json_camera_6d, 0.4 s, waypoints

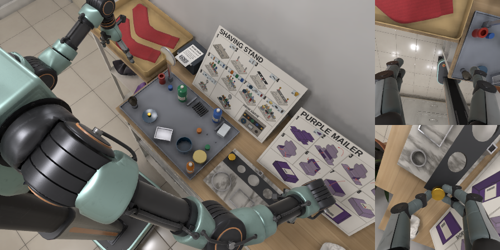R 342 284 890, 1 42 91, 15 -90 41, 17, tips 0 -18 145, 12 17 147, -12 15 146. L -288 -307 1068, 0 42 91, 79 55 -25, 126, tips 0 75 145, 12 -74 147, -12 -74 147. Base. Camera 1032, 0 -41 -91
{"right": {"position": [0.342, 0.284, 0.890], "rotation": [-0.989, -0.130, 0.070, 0.148, -0.899, 0.413], "gripper": 0.017, "thumb": [0.000, -0.018, 0.145], "index": [0.012, 0.017, 0.147], "middle": [-0.012, 0.015, 0.146]}, "left": {"position": [-0.288, -0.307, 1.068], "rotation": [0.607, -0.723, 0.329, 0.794, 0.552, -0.254], "gripper": 0.126, "thumb": [0.000, 0.075, 0.145], "index": [0.012, -0.074, 0.147], "middle": [-0.012, -0.074, 0.147]}, "base": [0.000, 0.000, 0.000]}

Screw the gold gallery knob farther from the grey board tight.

{"right": {"position": [0.339, 0.282, 0.891], "rotation": [-0.473, -0.800, 0.369, 0.881, -0.431, 0.194], "gripper": 0.002, "thumb": [0.000, 0.008, 0.132], "index": [0.012, -0.005, 0.138], "middle": [-0.012, -0.004, 0.138]}, "left": {"position": [-0.288, -0.307, 1.068], "rotation": [0.607, -0.723, 0.329, 0.794, 0.551, -0.255], "gripper": 0.126, "thumb": [0.000, 0.075, 0.145], "index": [0.012, -0.074, 0.147], "middle": [-0.012, -0.074, 0.147]}, "base": [0.000, 0.000, 0.000]}
